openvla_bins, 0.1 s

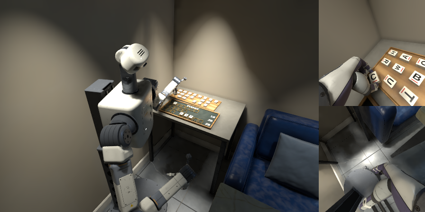R 94 440 1064, -64 30 71, 73 53 43, 96, tips 15 -12 123, 21 106 124, 4 106 125, -13 107 122, -28 104 102. L 156 -132 1761, 19 75 63, 45 50 -74, 18, tips 15 -24 124, 15 -70 125, 7 -44 68, -10 -40 61, -21 -40 54. Base. Camera 1672, -2 -84 -54

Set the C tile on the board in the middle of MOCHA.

128 128 128 128 128 128 255 128 128 128 128 128 128 128 128 128 128 128 128 128 128 128 128 135 116 127 140 134 7 128 128 128 128 128 128 128 128 128 128 128 128 128 128 128 128 128 128
